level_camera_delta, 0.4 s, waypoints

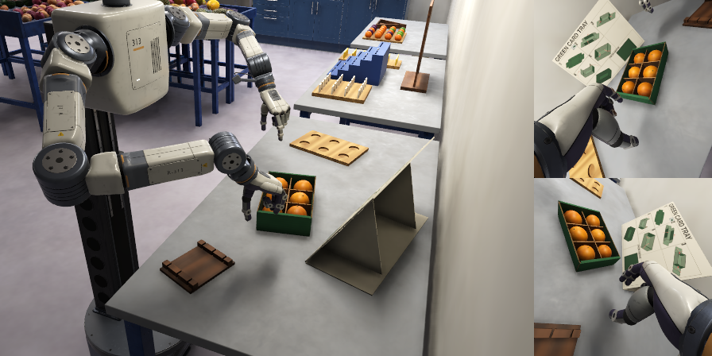R 11 621 911, 0 100 0, 85 0 53, 60, tips 15 9 124, 23 84 125, 6 84 125, -10 41 66, -22 39 60. L 40 600 1351, 0 100 0, -60 0 80, 53, tips 15 0 125, 15 -93 126, 6 -43 74, -10 -40 66, -21 -40 58. Base. Camera 1624, 2 50 87, 100 -4 0

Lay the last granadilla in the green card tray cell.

R500500500500500500499t500500500i500500500m500500500r500500500l501501500 L501499502500500500501t500500500i500501500m500500500r500500500l500500501 B500500500
